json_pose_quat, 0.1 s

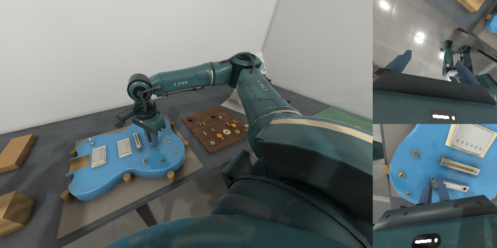R 420 -194 70, 0 0 -100, 97 23 1, 17. L 279 369 339, 0 0 -100, 0 -100 0, 110. Base. Head -43 39. Camera 91 -59 419, 56 -53 -63, -69 -73 0
{"right": {"position": [0.420, -0.194, 0.070], "rotation": [0.001, 0.621, 0.783, 0.003], "gripper": 0.017}, "left": {"position": [0.279, 0.369, 0.339], "rotation": [0.000, 1.000, 0.000, 0.000], "gripper": 0.110}, "base": [0.000, 0.000, 0.000], "head": [-0.758, 0.682]}

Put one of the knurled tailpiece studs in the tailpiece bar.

{"right": {"position": [0.420, -0.194, 0.069], "rotation": [-0.001, 0.759, 0.651, 0.003], "gripper": 0.000}, "head": [-0.757, 0.682]}
